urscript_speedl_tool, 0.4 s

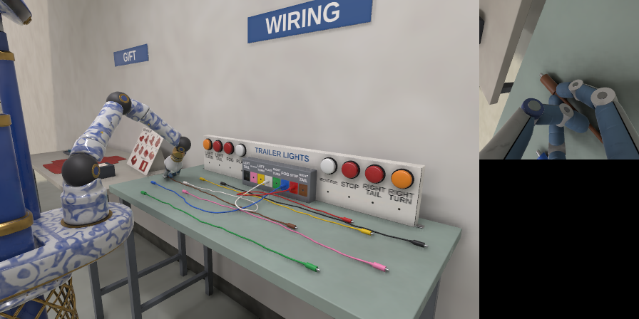R -380 413 1458, -46 74 49, 50 67 -54, 13, tips 0 26 111, 9 0 143, -8 0 143. Base. Camera 426, 0 22 98, 100 1 0

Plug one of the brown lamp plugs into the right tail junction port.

speedl(in_tool([-0.001, -0.106, -0.119, 0.00, 0.24, 0.26]), a=5)
rq_move(231)
set_thumb([0.000, 0.000, 0.000])
set_index([0.000, 0.000, 0.000])
set_middle([0.000, 0.000, 0.000])
set_base([0.000, 0.000, 0.000])
